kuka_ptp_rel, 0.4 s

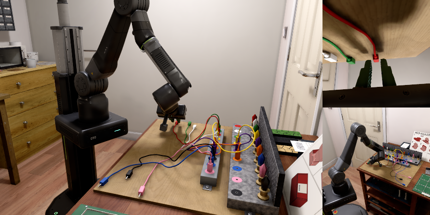R joints -10 46 89 49 74 43, 434 188 38, -38 66 -64, -86 -50 0, 17. Torso joints 391. Camera 1119 -547 407, -69 66 -30, 69 73 0

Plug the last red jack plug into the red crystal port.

PTP_REL {A1 -2.25, A2 1.21, A3 0.74, A4 1.19, A5 -1.93, A6 -0.80}
